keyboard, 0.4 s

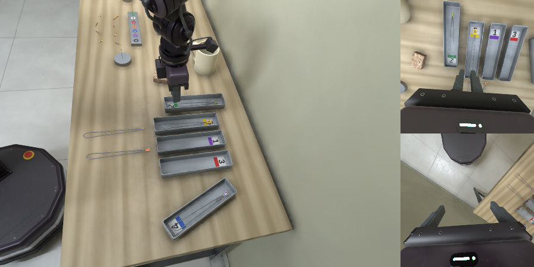R -379 334 132, 0 100 0, 60 0 80, 110. L 3 497 464, 7 100 1, 21 0 -98, 15. Camera 623, 12 82 56, 99 -14 0

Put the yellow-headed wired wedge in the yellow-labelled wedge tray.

esc
